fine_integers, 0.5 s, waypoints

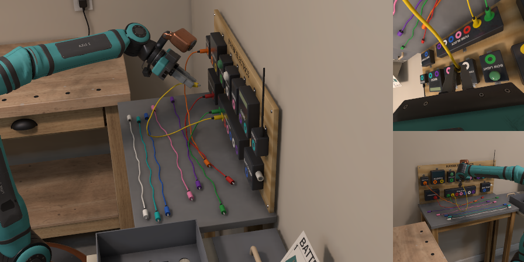R 599 304 230, 79 -21 -58, 25 97 -1, 13. Camera 698 -1391 1088, -4 85 -52, 100 3 -3
59890,30380,22996,2652,21750,-1518,1339

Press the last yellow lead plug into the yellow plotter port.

60777,44512,21907,-1977,21775,989,0
